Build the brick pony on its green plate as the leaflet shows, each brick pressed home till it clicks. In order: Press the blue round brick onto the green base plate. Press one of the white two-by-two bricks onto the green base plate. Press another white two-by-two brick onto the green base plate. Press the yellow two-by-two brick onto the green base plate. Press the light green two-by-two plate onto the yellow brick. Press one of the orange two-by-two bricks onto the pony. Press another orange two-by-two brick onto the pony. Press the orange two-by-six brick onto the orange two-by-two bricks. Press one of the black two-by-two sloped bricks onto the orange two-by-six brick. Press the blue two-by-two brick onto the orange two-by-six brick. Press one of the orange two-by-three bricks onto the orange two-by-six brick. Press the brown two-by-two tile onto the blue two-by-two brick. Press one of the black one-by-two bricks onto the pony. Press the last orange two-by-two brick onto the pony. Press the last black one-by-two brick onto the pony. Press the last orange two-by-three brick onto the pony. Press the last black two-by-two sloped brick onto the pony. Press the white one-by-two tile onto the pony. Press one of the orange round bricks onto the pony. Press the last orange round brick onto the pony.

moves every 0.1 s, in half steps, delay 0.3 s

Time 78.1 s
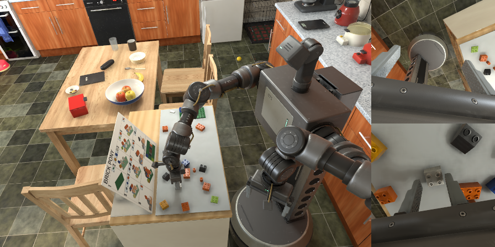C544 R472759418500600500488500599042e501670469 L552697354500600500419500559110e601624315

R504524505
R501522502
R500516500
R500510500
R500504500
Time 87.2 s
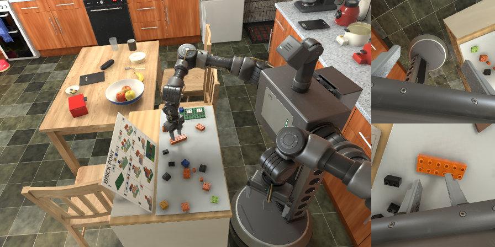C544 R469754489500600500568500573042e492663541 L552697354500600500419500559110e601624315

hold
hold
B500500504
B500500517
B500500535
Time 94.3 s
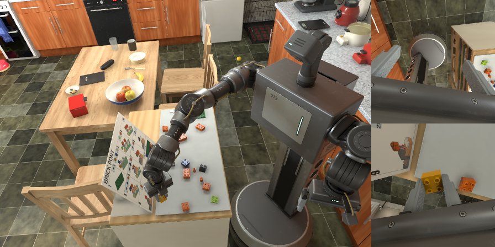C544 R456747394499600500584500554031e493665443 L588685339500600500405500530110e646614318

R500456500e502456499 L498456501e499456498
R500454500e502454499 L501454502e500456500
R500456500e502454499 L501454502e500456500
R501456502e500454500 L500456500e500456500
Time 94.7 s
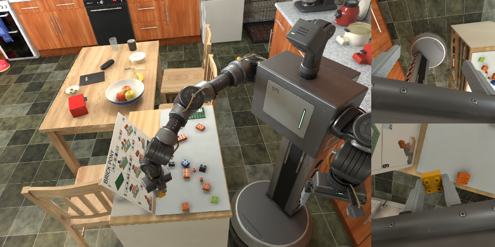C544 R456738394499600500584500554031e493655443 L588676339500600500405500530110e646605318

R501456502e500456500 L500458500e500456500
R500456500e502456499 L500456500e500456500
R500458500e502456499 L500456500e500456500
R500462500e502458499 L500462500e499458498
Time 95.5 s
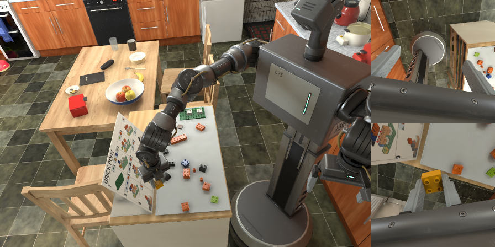C544 R456720394499600500584500554031e493637443 L588658339500600500405500530110e646587318

hold
R501498502
hold
R502500506
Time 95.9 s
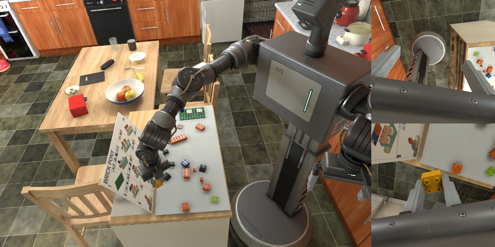C544 R456719394499600500584500554031e493635443 L588657339500600500405500530110e646584317

R504504525500496497500
R506510551500490497500
R510518580499484498500 L498498501
R514522602499480498500
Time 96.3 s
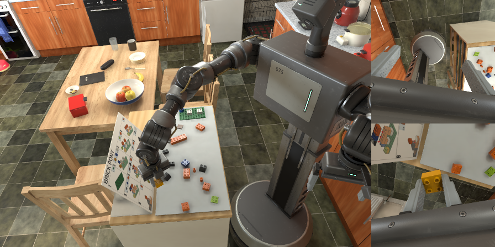C544 R457719395499600500584500554031e492634443 L588657339500600500405500530110e646584317

R516524615499476498500
R519524616500476500500e456494618
R519524613500476500500e467496612
R518524611502476499500e474500609
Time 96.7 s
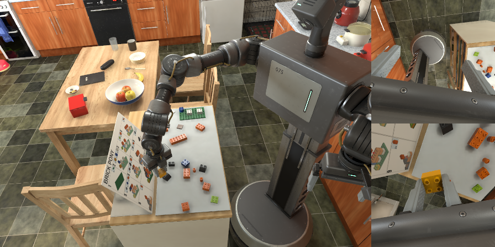C544 R459723412500600500577500564031e480632462 L587657339500600500405500530110e646584317

R518526611502476499500e482504606
R517526612502478499500e488504604
R516526615500478500500e495506604
R516524615499476498500e501504604
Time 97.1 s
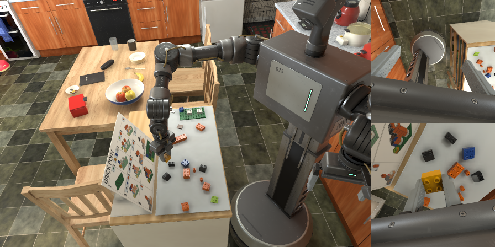C544 R462728435500600500565500576031e472632487 L588657339500600500405500530110e646584317

R518526614502476499500
R517524612502478499500
R518528614500478500500
R518526614500476500500e526526615
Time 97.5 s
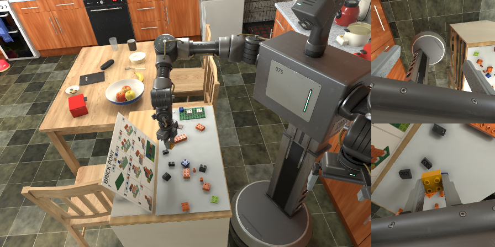C544 R465733456500600500553500585031e471633508 L588657339500600500405500530110e646584317

R516526615500476500500e534528612
R516526615500478500500
R517524612500478500500e548522601
R517524612502476499500e556528601
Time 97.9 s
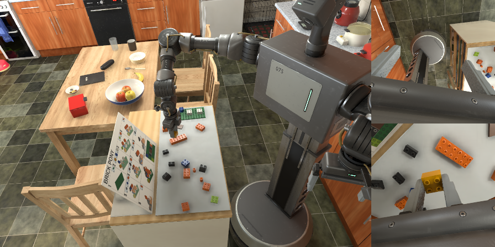C544 R469739482500600500536500593031e475636530 L588657339500600500405500530110e646584317

R517524612500476500500e560520593
R515526614500478500500
R515526614500478500500
R516528611500476500500
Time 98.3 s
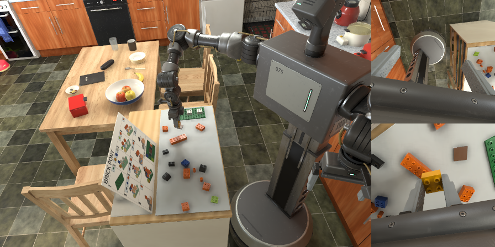C544 R472744503501600500522500597031e484642552 L588657339500600500405500530110e646584317

R516532601501478502500
R515538586501480502500
R509542558500484500500
R504544532500490500500
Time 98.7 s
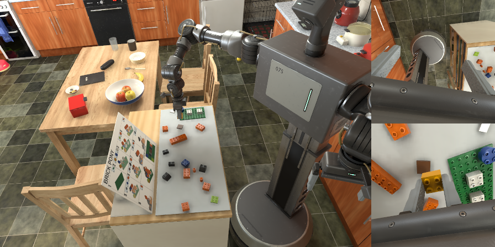C544 R475750529501600500504500600031e498643569 L588656339500600500405500530110e646584317

R501534512
R500522503
hold
hold
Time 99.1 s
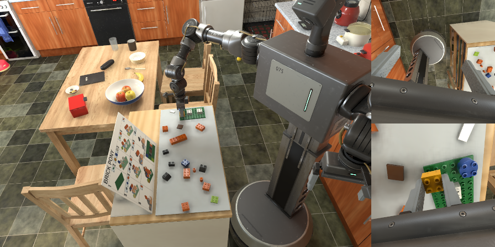C544 R477759539500600500495500600031e503645574 L588656339500600500405500530110e646584317

hold
hold
R498500497500498500500
R496502495e500504500
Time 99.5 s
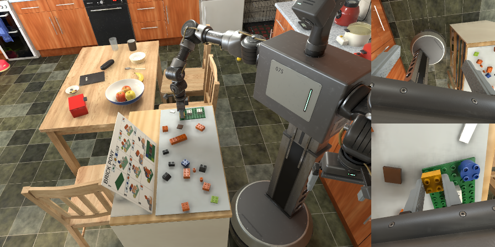C544 R477760540500600500495500600031e502646573 L588657339500600500405500530110e646584317

R498504497e499506498
R500508500e499506498
R500508500
R500508500
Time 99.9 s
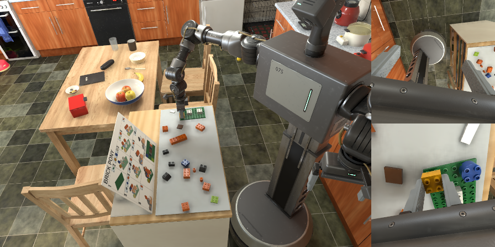C544 R477761539500600500494500600031e502646573 L588657339500600500405500530110e646584317

R499508498
R500514500
R500520500
R500526500
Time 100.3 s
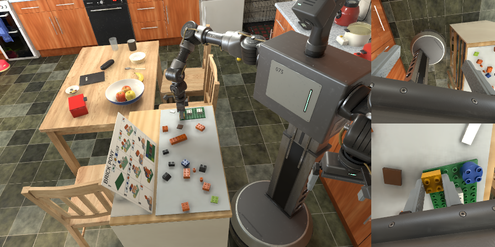C544 R477762539500600500494500600031e501647573 L588656339500600500405500530110e646584317

hold
R500526500
hold
hold
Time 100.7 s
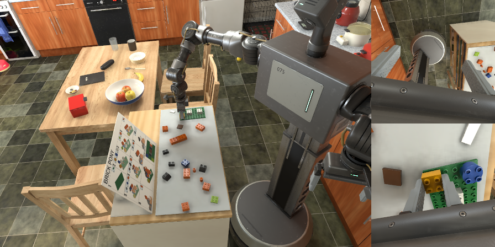C544 R477762539499600501494499600031e501647573 L589657339500600500405500530110e646584317

R500510500499500498500
R500498500
R497494500500500500500
hold
hold
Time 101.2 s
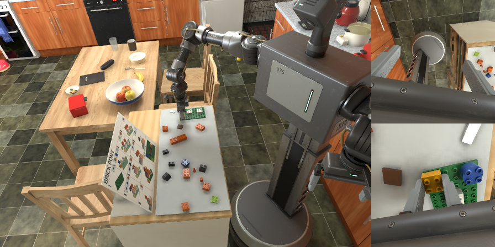C544 R477762539499600500494500600031e501647573 L588657339500600500405500530110e646584317

hold
R500502500
R498508501
R500510503
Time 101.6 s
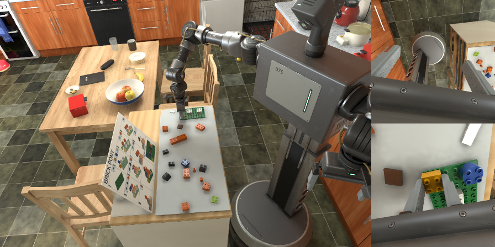C544 R476762539499600500494500600031e502647573 L588656339500600500405500530110e646584317

R501512502
R503516500
R501522502
hold
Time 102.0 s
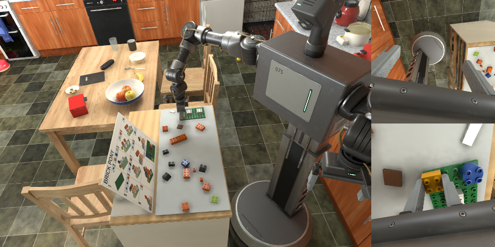C544 R476762539499600500494500600031e501647573 L588656339500600500405500530110e646584317

hold
hold
R501510502
R501504502500500500511 L495498504
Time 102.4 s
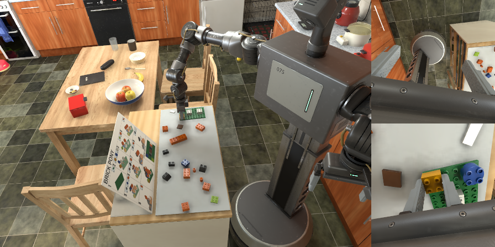C544 R476763539499600500494499600031e501647572 L588657339500600500405500530110e646584317

R501502502
hold
hold
R502498499
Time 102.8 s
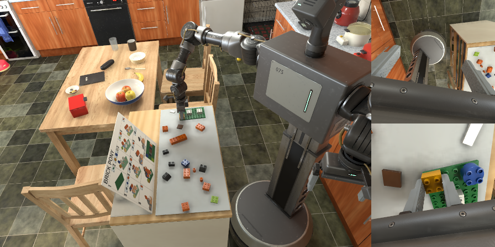C544 R476763539499600500494499600031e501647572 L588657339500600500405500530110e646584317

hold
hold
hold
R500480500499500498500
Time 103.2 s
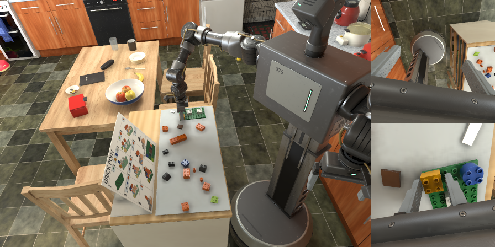C544 R477763539499600501494499600042e501647572 L588656339500600500405500530110e646584317

R501460494
R507452480499502498500
R512460459
R520472430500504500500
R524484405500506500500
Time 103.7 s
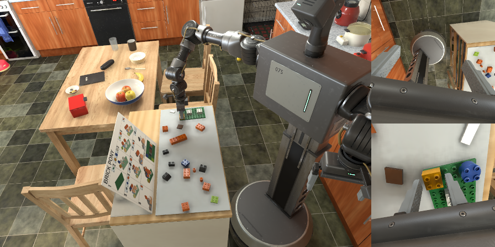C544 R477759539499600500494500600042e503646574 L587656339500600500405500530110e646584317

R527494392499508498500
R528498391500506497500e435510426
R531500392502506499500e432512416
R530500390500506500500e435514406
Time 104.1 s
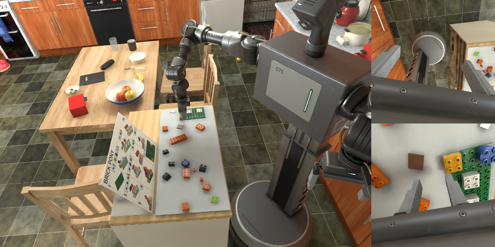C544 R480753526499600500497500600042e499646571 L588656339500600500405500530110e646584317

R530500393500508500500e441516404
R530498390500508500500e444516392
R528500391500506500500e451516387
R528500391500506500500
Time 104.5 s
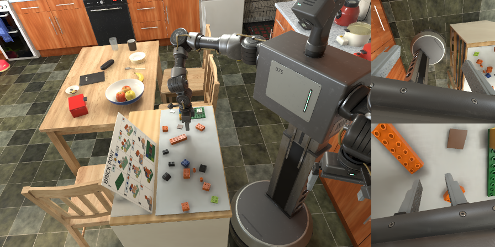C544 R486753503500600500502500600042e486649554 L588657339500600500405500530110e646584317

R530500393500506500500
R530500390499508498500
R528500391499508498500
R530498390500506500500e491508374
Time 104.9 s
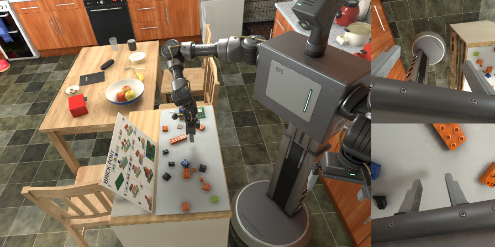C544 R492753481500600500507500600042e476652531 L588656339500600500405500530110e646584317

R530498390500506500500e498502374
R530498390500506500500
R530500390500506500500
R530500393500506500500
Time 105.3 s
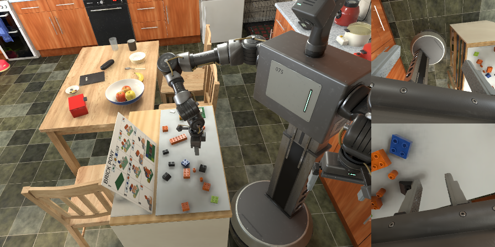C544 R498753458500600500512500599042e472655506 L588656339500600500405500530110e646584317

R530500393498508501500
R528498394498508501500
R528498391498506501500
R528502394500506500500
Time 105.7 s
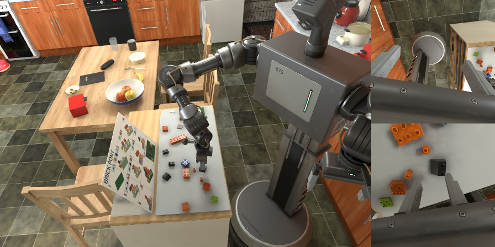C544 R504752439500600500516500599042e475657481 L588657339500600500405500530110e646584317

R527506402500506500500e547504412
R523512418500506500500e545506426
R516520438e538512447
R512526459497502500500
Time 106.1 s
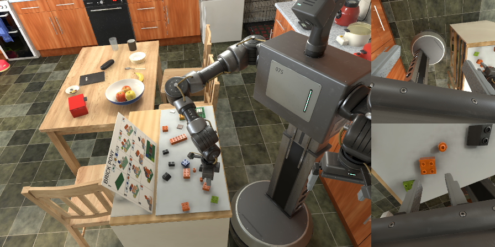C544 R510752413500600500521500598042e483658461 L588656339500600500405500530110e646584317

R506522478
R502516493
R500510500
hold
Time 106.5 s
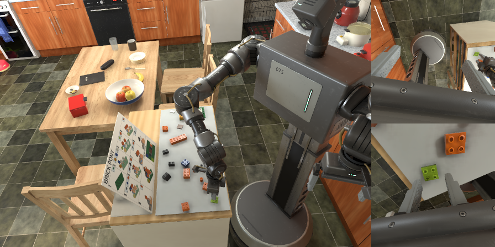C544 R514756400500600500524500597042e491661449 L588657339500600500405500530110e646584317

hold
hold
R496512501501502502500
R494524502
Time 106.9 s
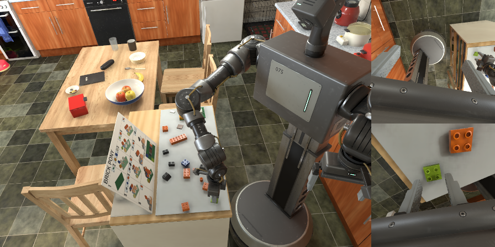C544 R515759399500600499524501597042e492662448 L588656339500600500405500530110e646584317

R496532501
R498530501
R500522500
R500512500
hold
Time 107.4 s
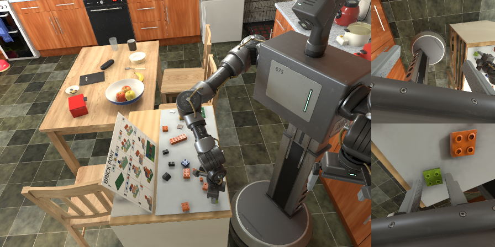C544 R514763399499600500525500597042e493665448 L588656339500600500405500530110e646584317

hold
R501500502500500500460
hold
hold
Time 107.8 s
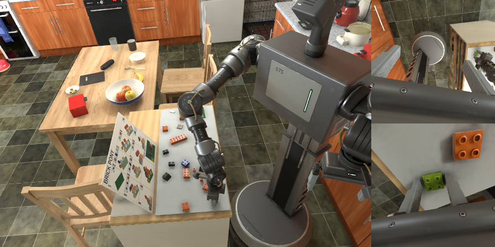C544 R514766399499600500525500597042e494667448 L588656339500600500405500530110e646584317

hold
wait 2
R500478503
R497458510
R491450532500498500500
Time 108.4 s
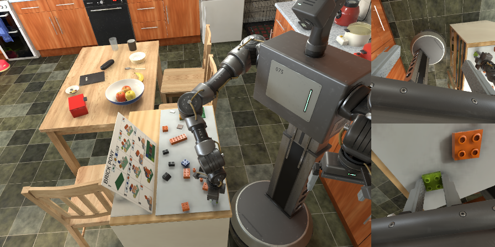C544 R514766399499600500525500597031e494667448 L588657339500600500405500530110e646584317

R486456558500494500500
R478466584500494500500
R471480602502494499500e446474585
R470490610500494497500
